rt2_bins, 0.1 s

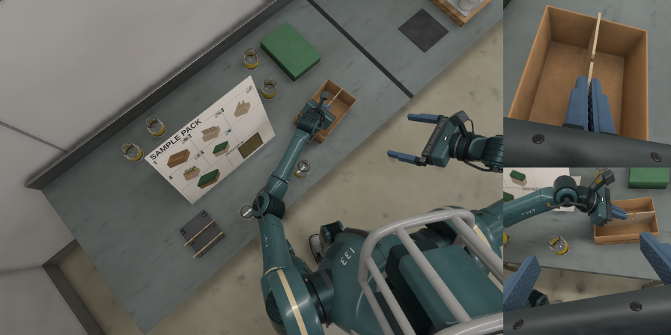R 343 -221 373, 60 44 -67, 61 -79 3, 110. L 582 -181 83, 38 -66 -65, -87 -49 0, 2. Base. Camera 247 248 1121, 20 -8 -98, -35 -94 0

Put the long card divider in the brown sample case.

0 128 128 128 128 128 128 0 128 128 125 128 128 128 255 128 128 128
